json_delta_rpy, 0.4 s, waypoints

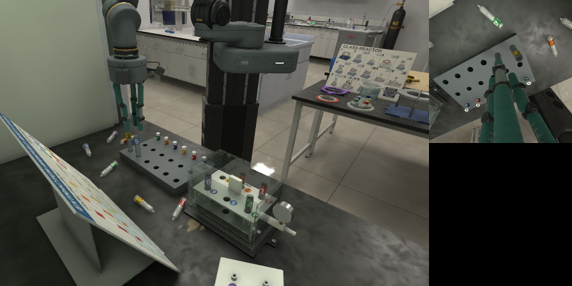R 312 -400 143, 0 0 -100, -58 -81 0, 28. Camera 1062 -300 485, -86 17 -48, 17 98 5

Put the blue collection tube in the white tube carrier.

{"arm": {"position": {"x": 0.7, "y": 1.9, "z": -36.2}, "rotation": {"roll": -0.2, "pitch": 0.4, "yaw": -0.4}}}
